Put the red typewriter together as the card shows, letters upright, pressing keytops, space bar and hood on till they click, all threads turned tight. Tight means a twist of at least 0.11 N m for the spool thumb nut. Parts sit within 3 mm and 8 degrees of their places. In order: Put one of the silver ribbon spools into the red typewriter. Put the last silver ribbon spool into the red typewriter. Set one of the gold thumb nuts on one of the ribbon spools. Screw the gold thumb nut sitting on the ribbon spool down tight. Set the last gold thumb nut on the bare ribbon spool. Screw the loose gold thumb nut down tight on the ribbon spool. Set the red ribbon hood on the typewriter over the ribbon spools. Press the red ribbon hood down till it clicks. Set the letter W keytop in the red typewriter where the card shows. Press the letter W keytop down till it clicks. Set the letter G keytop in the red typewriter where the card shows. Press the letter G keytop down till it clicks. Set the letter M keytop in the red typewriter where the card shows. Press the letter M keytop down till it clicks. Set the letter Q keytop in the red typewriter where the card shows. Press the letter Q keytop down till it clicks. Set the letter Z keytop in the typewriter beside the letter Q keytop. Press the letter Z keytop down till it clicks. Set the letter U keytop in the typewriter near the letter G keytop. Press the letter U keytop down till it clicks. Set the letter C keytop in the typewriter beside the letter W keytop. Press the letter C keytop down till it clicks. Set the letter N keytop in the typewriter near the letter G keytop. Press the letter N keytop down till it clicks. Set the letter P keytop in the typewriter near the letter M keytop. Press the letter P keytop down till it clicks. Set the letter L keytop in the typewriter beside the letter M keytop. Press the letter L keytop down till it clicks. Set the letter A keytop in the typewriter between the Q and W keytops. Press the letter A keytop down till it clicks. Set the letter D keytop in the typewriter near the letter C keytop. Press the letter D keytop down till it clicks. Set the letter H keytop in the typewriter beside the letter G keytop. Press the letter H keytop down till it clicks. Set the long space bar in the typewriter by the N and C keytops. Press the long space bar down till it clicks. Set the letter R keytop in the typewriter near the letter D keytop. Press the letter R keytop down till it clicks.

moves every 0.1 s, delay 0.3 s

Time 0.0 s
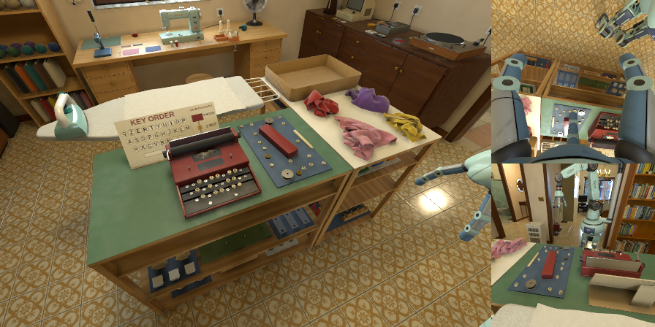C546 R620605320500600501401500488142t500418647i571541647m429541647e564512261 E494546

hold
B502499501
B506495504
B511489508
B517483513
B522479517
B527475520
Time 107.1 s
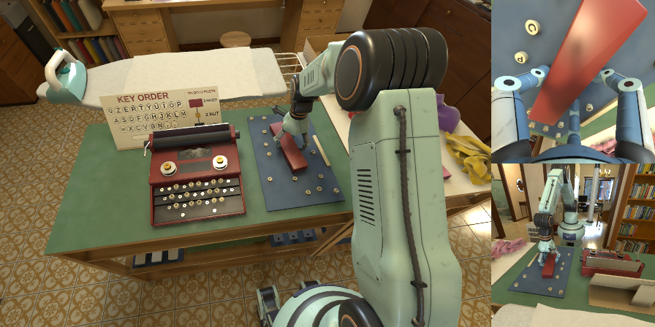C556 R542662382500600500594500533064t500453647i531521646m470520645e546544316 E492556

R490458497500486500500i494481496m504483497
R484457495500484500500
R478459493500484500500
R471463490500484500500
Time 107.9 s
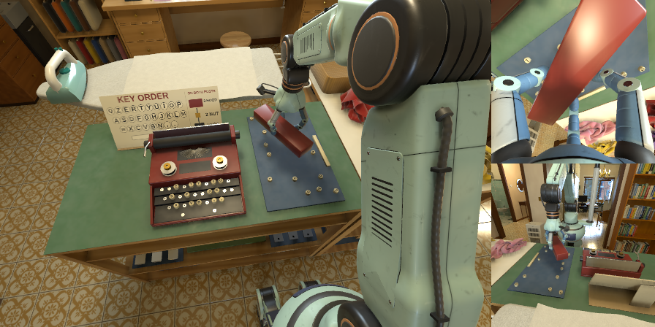C556 R528631377501600500573499568064t500452647i531520646m470519646e542528301 E492556

R455491484500484500500
R455495484499484500500
R455498485499484500500
R454499485500484501500
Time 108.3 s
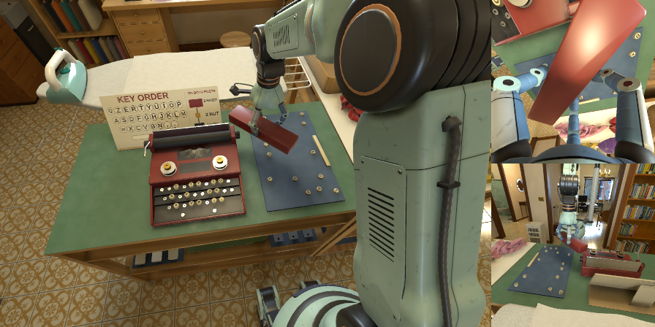C556 R509625370501600500554499584064t500452647i531520646m470519646e535525296 E492556

R455500484500484501500i495482496m503483496
R455500484500484500500
R454500484499484500500
R455501484499484501500
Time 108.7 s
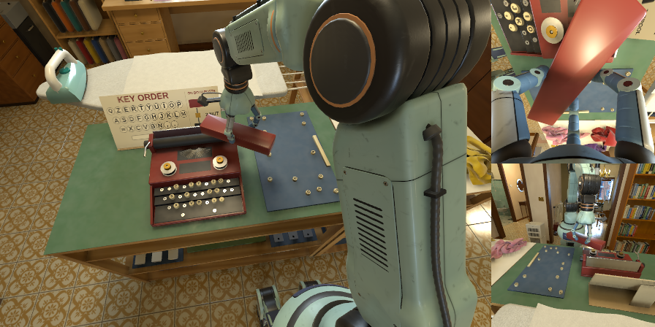C556 R489624363501600500532500595064t500452647i531520646m470519646e527526294 E492556

R456503484500484501500
R459510486500484501500
R464519488500485500500
R476524492500487500500
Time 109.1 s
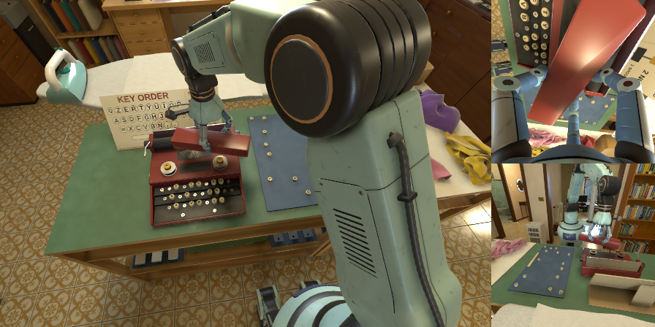C556 R469625356501600500508500600064t500451647i531519646m470519646e518529293 E492556

R487525495500490501500
R496519498500494501500
R500511500500497501500
R501505500
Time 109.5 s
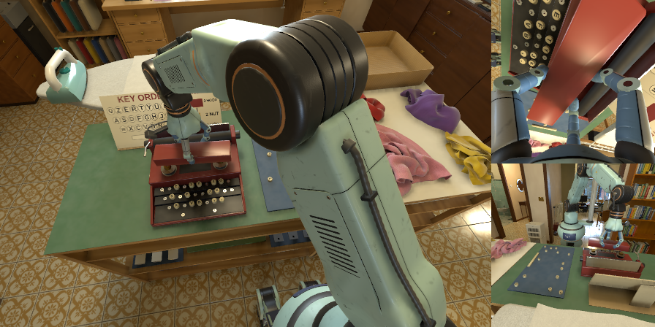C556 R458634352501600500488500599064t500451647i531519646m470519646e511534294 E492556

R500501500500499500500
hold
hold
R500505500
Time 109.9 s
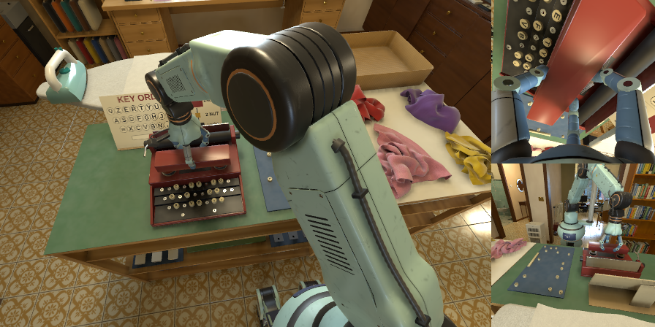C556 R458638351500600500484500599064t500451647i531519646m470519646e510536295 E492556

R499510500
R499512500
R499512500
R499510500
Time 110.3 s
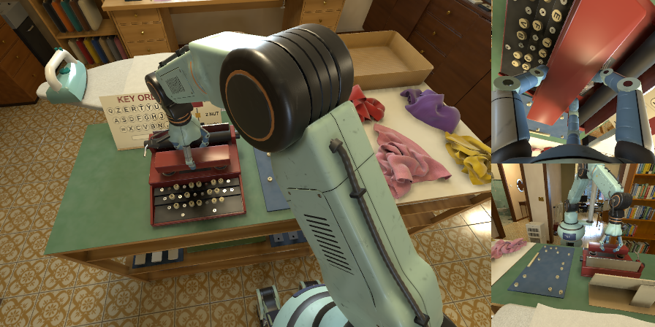C556 R457640352500600500484500599064t500451647i531519646m470519646e510537296 E492556

R499508501500499500500
R499507500
R499506500
R499504500
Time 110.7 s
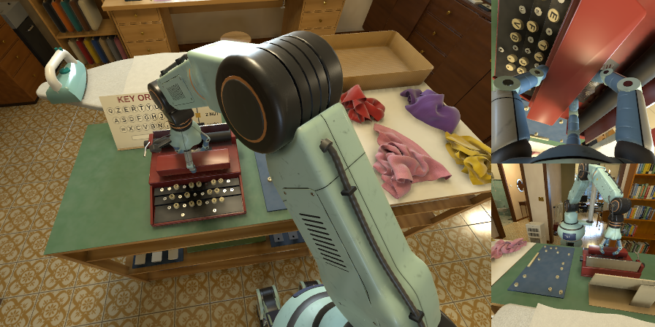C556 R457644352500600500483500599064t500451647i531519646m469519646e508539297 E492556

R500502500
R501501500
hold
hold
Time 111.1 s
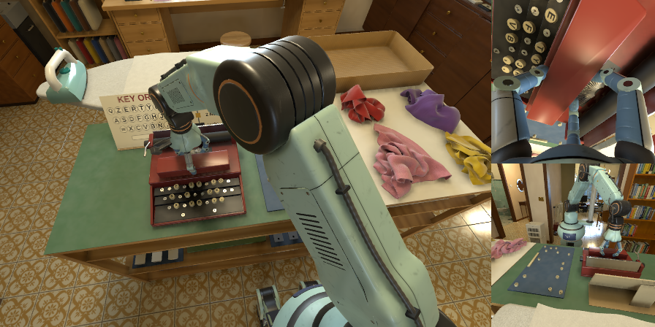C556 R456646352500600500483500599064t500451647i531519646m470519646e508540297 E492556

Rt500513498i496494499m503495499
Rt500501500i499500500m501500500
Rt500498500i502501500m498501500
R500501500500500500500t500496500i504501500m496501500
Rt500496500i504501500m495501500
R500499500
R500492499t500501500
R500484497t500505500
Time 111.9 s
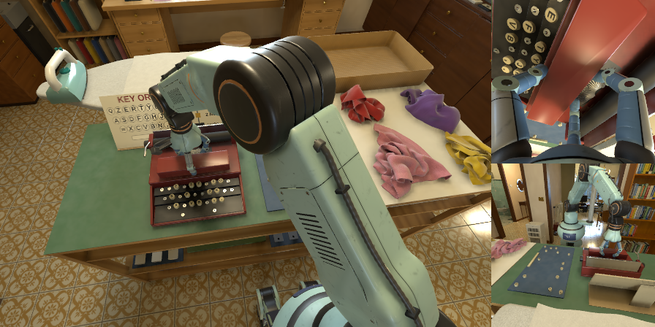C556 R456647352500600500483500599071t500448647i533522646m468521646e507540298 E492556

R500481496500501500500i501500500
R500483497
R500489499i506502500m494503500
Rm493503501
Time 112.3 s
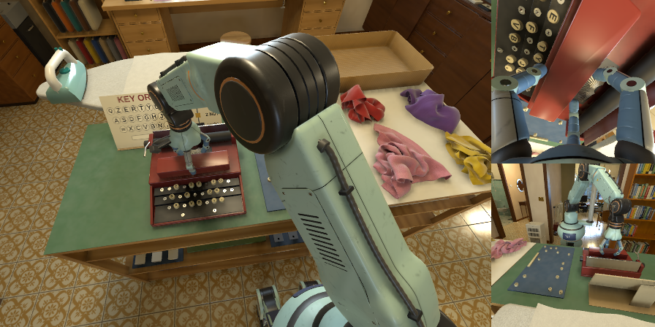C556 R456642351500600500483500599073t500449647i535523646m465522646e509537296 E492556

Ri505502501
R500500500
Rt500511500i493495500m508495500
Rt500507502i496497502m504497502
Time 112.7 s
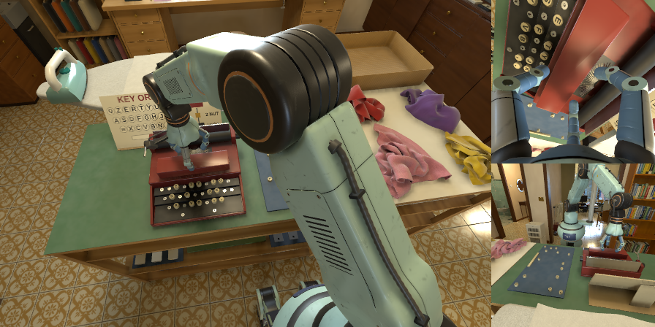C556 R456638350500600500484500599079t500451647i540524646m460524646e509536295 E492556

Rt500505503i496497502m504497502
Rt500505503i496497502m504497502
Rt500506502i496497502m504497502
Rt500509501i496498502m504497502
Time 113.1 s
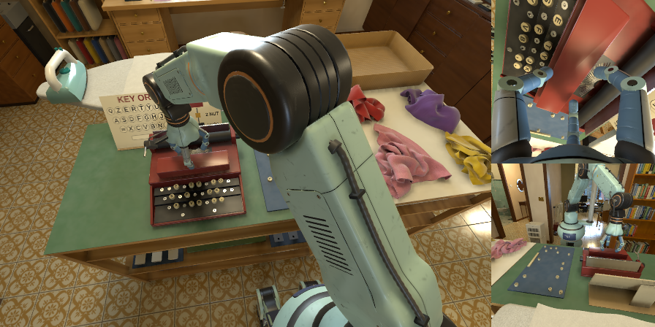C556 R456638350500600500484500599069t500458648i537522648m463522648e509536295 E492556

Rt500510500i495498501m505497501
Rt500511500i494497501m506497501
Rt500511499i493496500m507496500
Rt500512498i493496500m507496500
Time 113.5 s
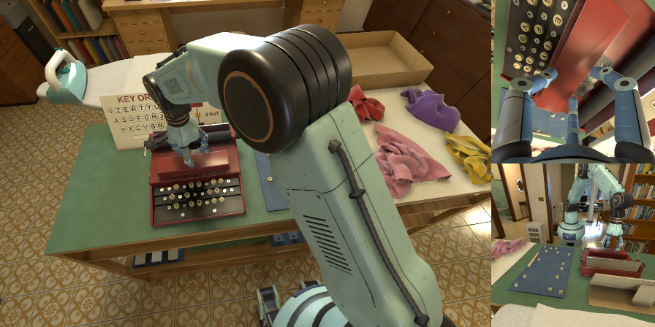C556 R456638350500600500484500599058t500466650i533519650m467519650e509536295 E492556

Rt500512497i492495499m508496499
Rt500512497i492495499m508496499
Ri492495498m508495498
Rt500507499i488493496m512493496
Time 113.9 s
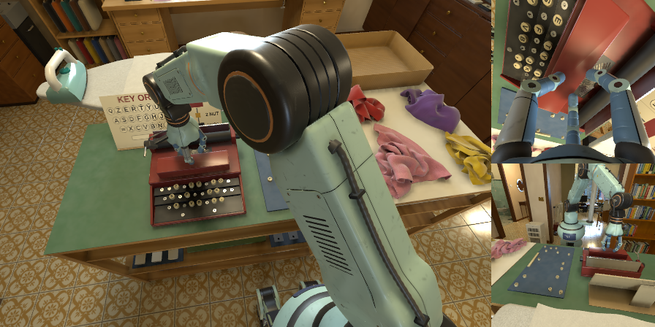C556 R456638350500600500484500599036t500481649i525515650m475514650e509536295 E492556

R500502499t500505500i489494497m511494497
R501503497t500505500m508495498
R501504496i495497499m505497499
R500504496i495497500m505497500
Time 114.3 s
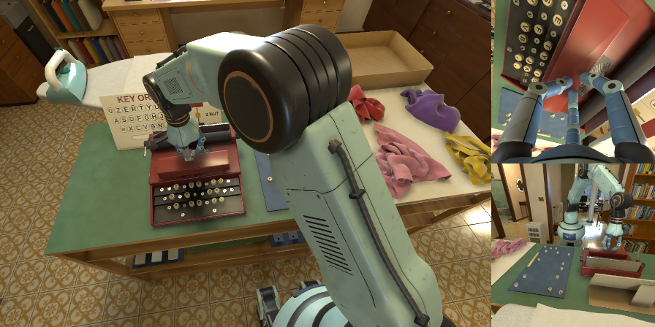C556 R456638350500600500484500599011t500492647i514508648m486508648e509536295 E492556

R500504496
R501504497i495497499m505497499
R501504498t500505498i494497497m506497497
R500505499t500506497i494497496m506497496
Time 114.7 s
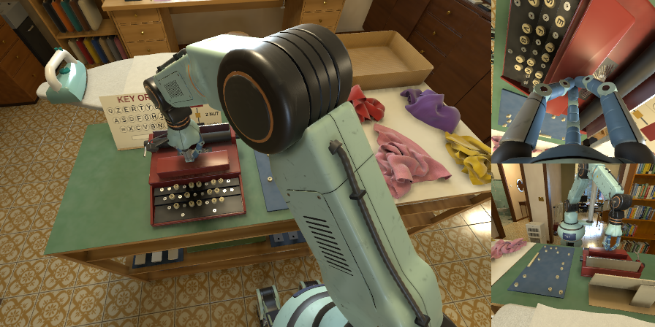C556 R457640349500600500484500599001t500494647i508505648m492505647e509536294 E492556

R500508499
R500511499t500507497i493495496m507495496
R500513500t500510495i488492493m512492493
R500515500t500512493i485490490m515491490
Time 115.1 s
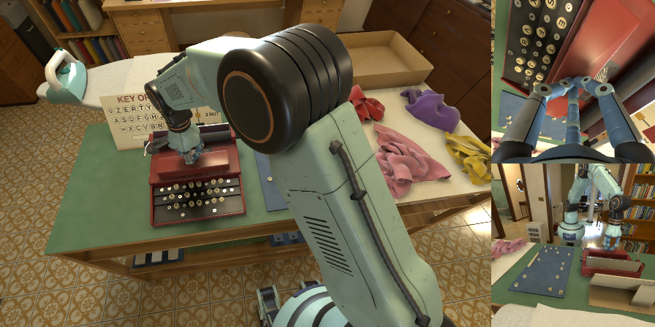C556 R457641348500600500484500599000t500495647i507505647m493505647e509536295 E492556

R500515500
Rm514491491
Ri486491491
hold
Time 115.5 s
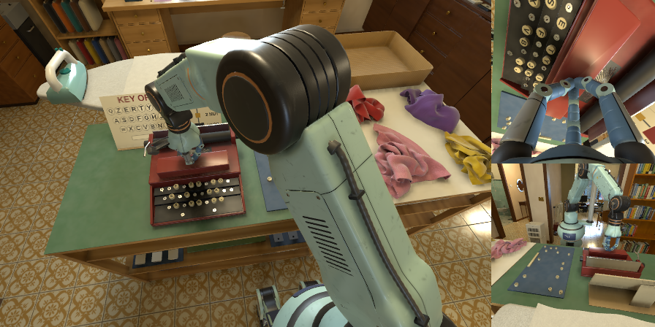C556 R456642349500600501484499599000t500496646i506505646m494505646e509536295 E492556

R500513500
R500508500
R500502500
R500496500
R500492500
R500492500
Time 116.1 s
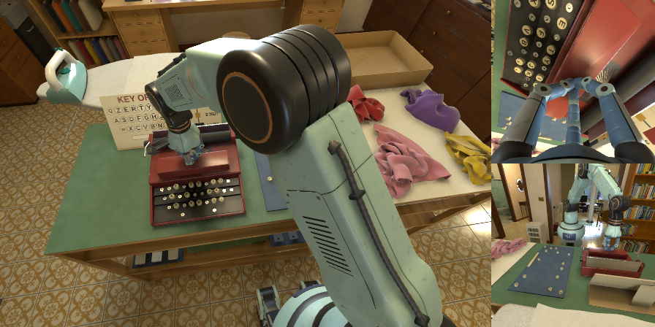C556 R457642348500600500484500599000t500496646i506505646m494505646e509536294 E492556

hold
hold
hold
R502496500t500509495i488492492m512492492
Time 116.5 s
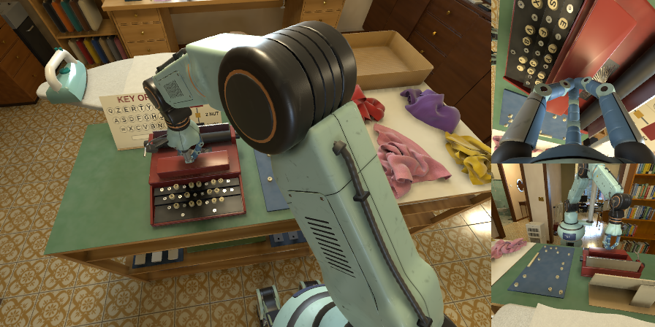C556 R457639348500600500484500599000t500496646i506505646m494505646e510535294 E492556

R506492500500499500500t500499498i497497496m503497496
R519492499500493500500t500489500i507503500m493503500
R533495499500485500500t500486500i511505500m489506500
R546498499500477500500
R555500499500473500500
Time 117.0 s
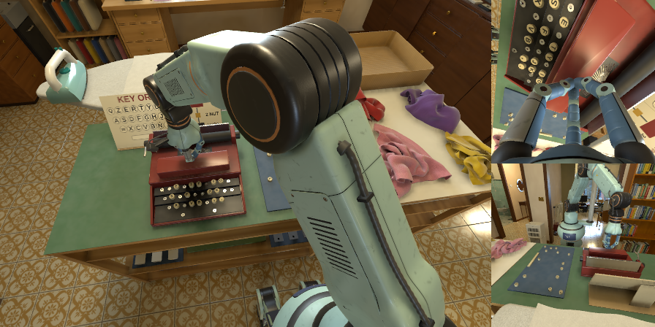C556 R459637348500600500482500598000t500493646i507504646m493504646e513532293 E492556

R560500499500471500500i503502501
R562499499499469499500
R563500498499468499500
R561500498500469499500
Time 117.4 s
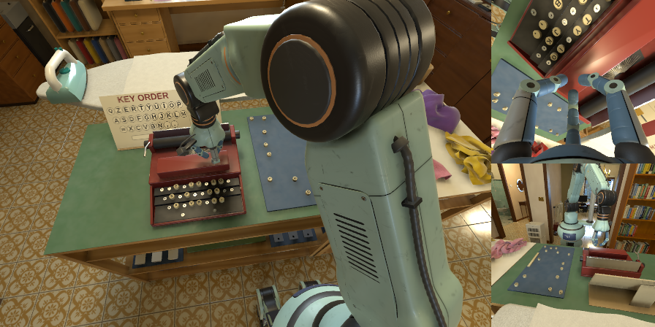C556 R480636348499600501449499586023t500481646i517509646m483510646e525524290 E492556

R561500499500469499500
R562502499500469499500
R562508499500469499500
R557515499500469499500
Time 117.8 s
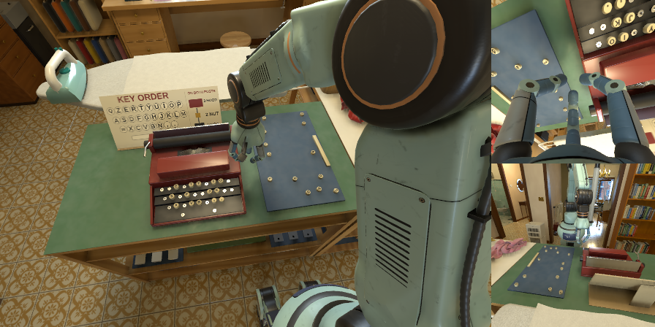C556 R507636348499600500415499553024t500480646i518510647m483510646e537518286 E492556

R549528499499469499500
R540538499499470499500
R524540500500475499500
R511536499501480499500
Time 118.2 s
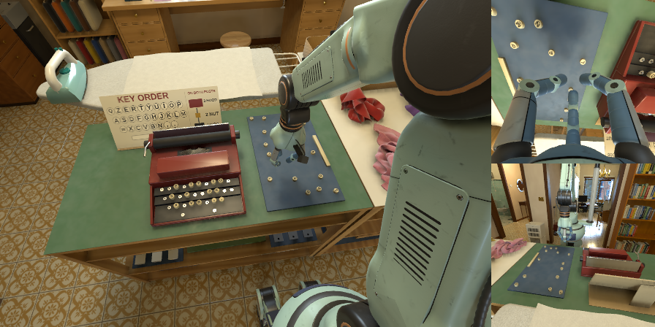C556 R534641348499600500400499509024t500480646i518510647m483510646e545518288 E492556

R504526500501488499500
R501516500500494500500
R500508500
hold
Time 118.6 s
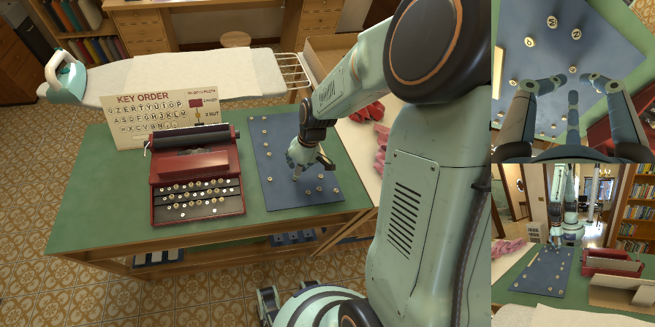C556 R543657347500600500403500475024t500480646i518510647m483510646e547525298 E492556

hold
hold
R499505499
R500511499
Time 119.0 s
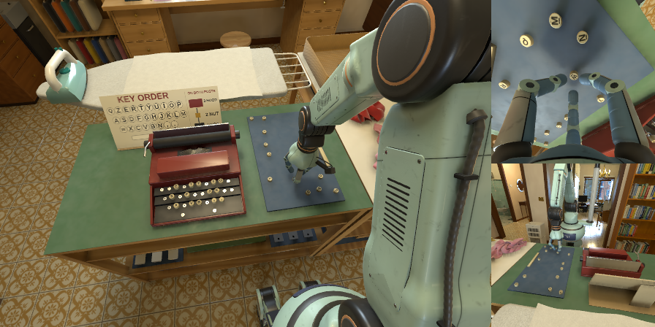C556 R543661347500600500404500472024t500480646i518510647m483510646e547526299 E492556

R500513499
R500511499
R500509499500499500500
R500506499
